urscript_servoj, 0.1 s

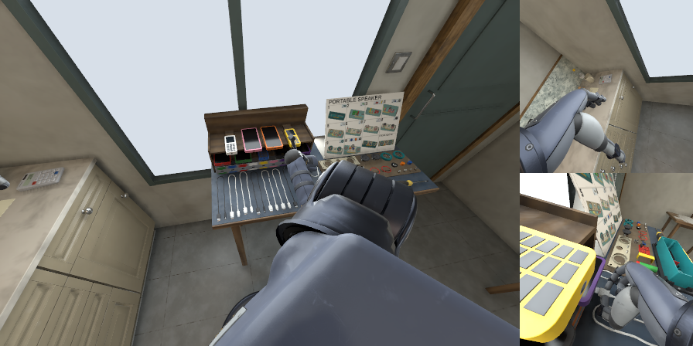R joints -2 17 43 86 -27 -75 103, 293 -695 17, 29 -33 -90, -69 -72 4, 4, tips 19 33 107, 19 59 109, 6 46 63, -10 43 56, -22 42 51. L joints 84 15 -50 88 46 -108 51, 608 59 454, 0 0 -100, -100 0 0, 96, tips 15 12 123, 21 -106 124, 4 -106 125, -13 -107 122, -28 -104 102. Torso joints 843. Base. Head -53 50. Camera 98 -62 690, 39 -51 -76, -79 -61 0
servoj([-0.0422, 0.2967, 0.7461, 1.4993, -0.4783, -1.3061, 1.8020]) # right
rq_move(244) # right
set_thumb([0.019, 0.033, 0.107]) # right
set_index([0.019, 0.059, 0.109]) # right
set_middle([0.006, 0.046, 0.063]) # right
set_ring([-0.010, 0.043, 0.056]) # right
set_little([-0.022, 0.042, 0.051]) # right
servoj([1.4678, 0.2665, -0.8799, 1.5395, 0.7946, -1.8839, 0.8829]) # left
rq_move(0) # left
set_thumb([0.015, 0.012, 0.123]) # left
set_index([0.021, -0.106, 0.124]) # left
set_middle([0.004, -0.106, 0.125]) # left
set_ring([-0.013, -0.107, 0.122]) # left
set_little([-0.028, -0.104, 0.102]) # left
set_torso([0.843])
set_base([0.000, 0.000, 0.0000])
set_head([-0.9172, 0.8679])

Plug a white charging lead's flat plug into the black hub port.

servoj([-0.0278, 0.3061, 0.7427, 1.4773, -0.4816, -1.3003, 1.8045]) # right
rq_move(254) # right
set_thumb([0.019, 0.040, 0.104]) # right
set_index([0.019, 0.053, 0.105]) # right
set_ring([-0.010, 0.043, 0.057]) # right
set_base([0.000, 0.000, -0.0002])
